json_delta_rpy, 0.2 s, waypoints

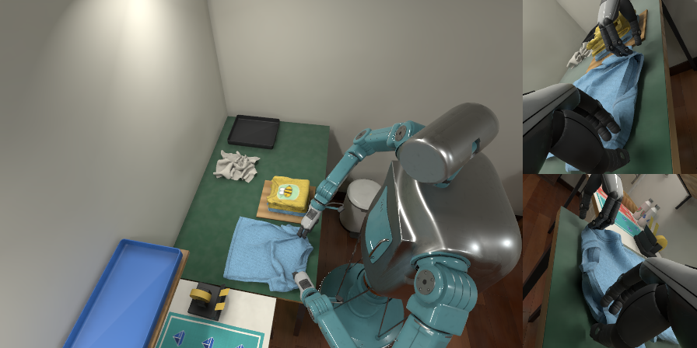R 346 -92 29, 8 12 -99, 56 82 14, 24, tips 15 27 124, 21 66 125, 4 67 125. L 347 138 30, 8 -12 -99, -55 82 -14, 23, tips 15 -28 124, 21 -66 125, 5 -66 125. Base. Camera 379 505 1195, 15 -60 -78, -98 -18 -5

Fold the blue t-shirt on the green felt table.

{"right": {"position": {"x": 0.2, "y": -0.1, "z": 0.2}, "grip": 0.27, "thumb": {"thumb_x": 0.2, "thumb_y": -1.0, "thumb_z": -0.1}, "index": {"index_x": 0.0, "index_y": 1.0, "index_z": -0.1}, "middle": {"middle_x": 0.0, "middle_y": 0.9, "middle_z": 0.0}}, "left": {"position": {"x": -0.7, "y": 0.1, "z": 0.6}, "grip": 0.27, "thumb": {"thumb_x": 0.1, "thumb_y": 1.1, "thumb_z": 0.0}, "index": {"index_x": 0.0, "index_y": -0.9, "index_z": 0.0}, "middle": {"middle_x": 0.0, "middle_y": -0.8, "middle_z": 0.0}}}
